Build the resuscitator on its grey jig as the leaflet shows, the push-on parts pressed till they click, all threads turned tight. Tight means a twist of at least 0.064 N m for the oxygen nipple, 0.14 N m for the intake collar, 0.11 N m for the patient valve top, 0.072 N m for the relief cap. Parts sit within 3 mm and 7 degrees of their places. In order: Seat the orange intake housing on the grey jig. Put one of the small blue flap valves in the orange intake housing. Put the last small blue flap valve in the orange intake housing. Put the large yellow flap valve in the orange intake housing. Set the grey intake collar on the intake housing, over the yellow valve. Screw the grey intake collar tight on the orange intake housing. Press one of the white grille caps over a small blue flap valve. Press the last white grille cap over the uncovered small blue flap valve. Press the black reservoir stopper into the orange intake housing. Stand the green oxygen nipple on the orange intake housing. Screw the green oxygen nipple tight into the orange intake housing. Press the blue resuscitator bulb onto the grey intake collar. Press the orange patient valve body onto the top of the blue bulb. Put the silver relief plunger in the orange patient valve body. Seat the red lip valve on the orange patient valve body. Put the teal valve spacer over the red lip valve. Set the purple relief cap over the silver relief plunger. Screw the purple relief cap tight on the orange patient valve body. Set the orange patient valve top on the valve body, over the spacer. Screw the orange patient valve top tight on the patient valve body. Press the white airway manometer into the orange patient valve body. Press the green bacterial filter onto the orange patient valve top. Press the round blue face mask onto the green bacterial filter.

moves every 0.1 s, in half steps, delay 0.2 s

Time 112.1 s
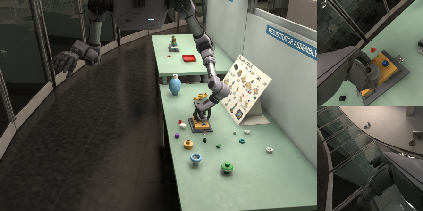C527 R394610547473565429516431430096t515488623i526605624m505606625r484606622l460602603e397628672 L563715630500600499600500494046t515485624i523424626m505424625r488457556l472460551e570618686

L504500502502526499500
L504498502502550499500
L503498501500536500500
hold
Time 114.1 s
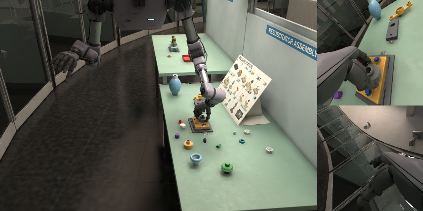C527 R394610547473565429516431430096t515488623i526605624m505606625r484606622l460602603e397628672 L563715630499600500570501429046t515485624i523424626m505424625r488457556l472460551e557627674

Lt501494499i500503499m500503499
Lt500501500i500499500m500499500
L504498502499496498500
Lt501500500i500499500
L503500501500494500500t501500500m500499500
L502500499500486500500t501502500i500497500m500498500
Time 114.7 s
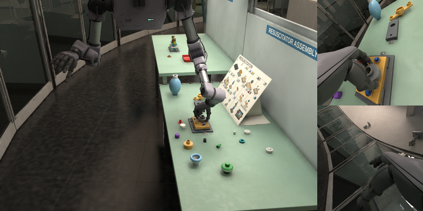C527 R394610547473565429516431430096t515488623i526605624m505606625r484606622l460602603e397628672 L563715630500600500571500429050t515487624i523422626m505422626r488457556l472460551e557627675

L502500499500472500500t500506500i501494500m500493500r500501503l500501502
L499500498500442500500t500505500m500493499r500501505l501502505
L497500499500412500500t500502500r500501505l501502506
L498500501500398500500m500499500r500501506l500501505
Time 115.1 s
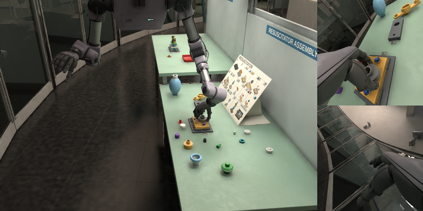C527 R394610547473566429516431430096t515488623i526605624m505606625r484606622l460602603e397628672 L564715630500600500578500438055t515489624i524419626m505419626r488458556l472460552e559626676

L498498501498394501500t500499500r500501505l500501503
L497498499497394502500r500501504l500500502
L497500499498394501500m500501500
L499500498498394501500l500500501
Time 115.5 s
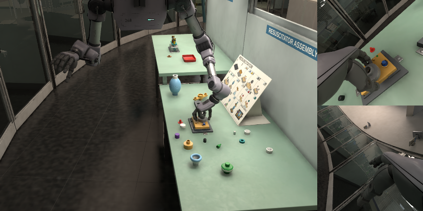C527 R394610547473566429516431430096t515488623i526605624m505606625r484606622l460602603e397628672 L563715630501600501600499505061t515491624i524416625m505415625r489459563l473462558e570617687

L497500499497404499500r500500501
L497498499497438499500
L497498499
hold
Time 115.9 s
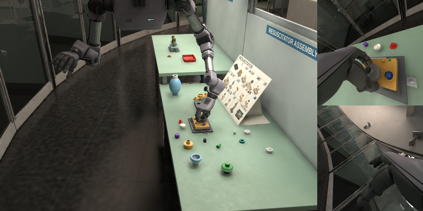C527 R394610547473566429516431430096t515488623i526605624m505606625r484606622l460602603e397628672 L564715630500600501569499573060t515491624i524416625m505415625r489460565l473462559e570610701

hold
Lt500498500i500502500m500502500
Lt500495500i500505500m500505500
L500500500t500495500m500505500
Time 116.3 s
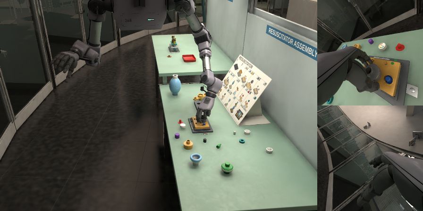C527 R394610547473566429516431430096t515488623i526605624m505606625r484606622l460602603e397628672 L563715630500600500561500579060t515491624i524416625m505415625r489460566l473462559e568609703

Lt500495500i500505500m500505500
Lt500496500i500505500m500505500
Lt500501500i500505500m500505500
Lt500499500i500501500m500501500
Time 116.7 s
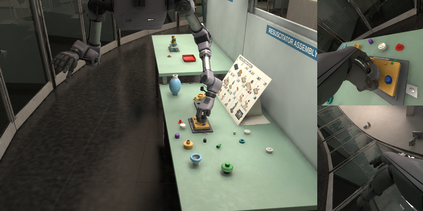C527 R394610547473566429516431430096t515488623i526605624m505606625r484606622l460602603e397628672 L563715630500600500561500579051t515487624i523421625m505421625r489460566l473462559e568609703

Lt500490499i500504499m500503499r500500499l500500499
Lt501480497i499507499m500507498r500500497l500500497
Lt501475495i499511498m500510497
Lm500511497r500500497
Lt502476496i499513498m500512497r500500497l500500498
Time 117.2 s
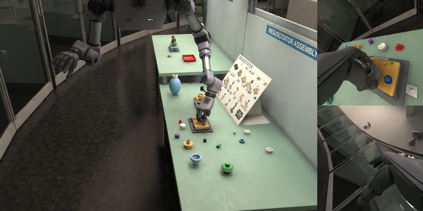C527 R394610547473566429516431430096t515488623i526605624m505606625r484606622l460602603e397628672 L563715630500600500561500579047t515485624i523423625m505423625r489460564l473462558e568609703

Ll500500498
Lr500500497l500500498
Lt502476495i499512498l500500498
L500500500500504500500r500499497l500499498
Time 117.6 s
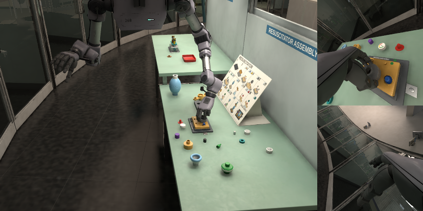C527 R394610547473566429516431430096t515488623i526605624m505606625r484606622l460602603e397628672 L563715630500600500561500579046t515484624i523424625m505423625r489460561l473462555e568609703

L500500500500526500500
L500500500500546500500
L500500500500536500500r500499498l500499498
hold
